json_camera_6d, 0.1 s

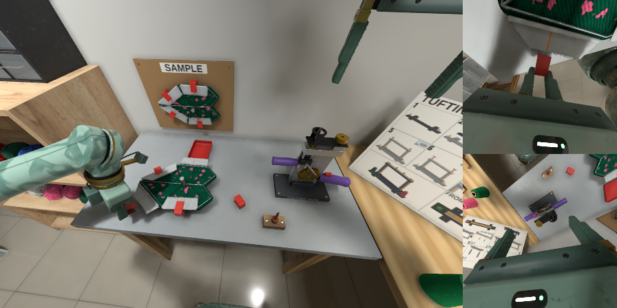R 222 -107 226, 0 68 73, -91 -30 28, 110. L -301 155 422, -18 81 56, 75 49 -45, 21. Base. Head 5 47. Camera 475, 0 -69 -73
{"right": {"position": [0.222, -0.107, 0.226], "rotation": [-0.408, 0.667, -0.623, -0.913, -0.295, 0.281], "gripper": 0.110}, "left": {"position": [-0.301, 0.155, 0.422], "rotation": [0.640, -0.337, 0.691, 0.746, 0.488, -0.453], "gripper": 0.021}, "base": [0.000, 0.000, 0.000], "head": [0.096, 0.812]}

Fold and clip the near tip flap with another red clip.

{"right": {"position": [0.222, -0.107, 0.226], "rotation": [-0.408, 0.667, -0.624, -0.913, -0.296, 0.281], "gripper": 0.110}, "left": {"position": [-0.295, 0.154, 0.432], "rotation": [0.638, -0.326, 0.697, 0.745, 0.488, -0.454], "gripper": 0.000}, "base": [0.000, 0.000, 0.000], "head": [0.096, 0.812]}
